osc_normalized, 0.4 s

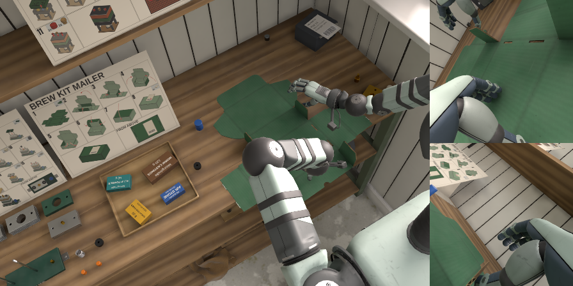R 642 -155 935, 60 32 -73, 65 34 68, 60, tips 12 3 105, 18 76 106, 4 76 105, -10 76 102. L 446 -46 868, -5 2 -100, -96 28 5, 81, tips 13 9 103, 17 -88 104, 3 -89 106, -10 -89 102. Base. Camera 4 366 2030, 50 -15 -85, -48 -87 -13

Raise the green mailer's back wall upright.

[-0.015, -0.006, -0.044, -0.198, 0.034, 0.365, -0.27, -0.006, 0.025, -0.001, 0.000, -0.026, 0.000, 0.000, -0.032, 0.000, 0.000, -0.037, 0.000, 0.188, 0.021, 0.068, -0.038, -0.072, -0.230, -0.99, 0.000, 0.000, 0.000, 0.000, 0.000, 0.000, -0.007, 0.016, -0.006, 0.000, 0.000, 0.000, 0.000, 0.000, 0.000]
